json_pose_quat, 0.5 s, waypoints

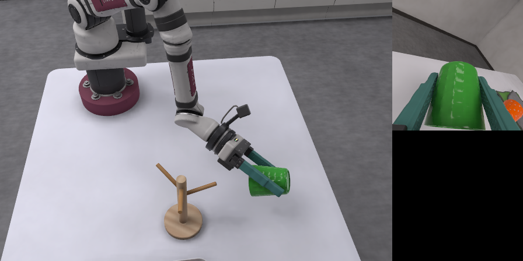R 416 388 104, 64 72 -26, 72 -44 54, 60. Camera 805 169 749, -65 7 -76, 10 99 0
{"arm": {"position": [0.416, 0.388, 0.104], "rotation": [0.077, -0.599, -0.522, -0.602], "gripper": 0.060}}

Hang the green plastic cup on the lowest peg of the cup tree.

{"arm": {"position": [0.433, 0.339, 0.165], "rotation": [-0.148, -0.421, -0.483, -0.754], "gripper": 0.054}}
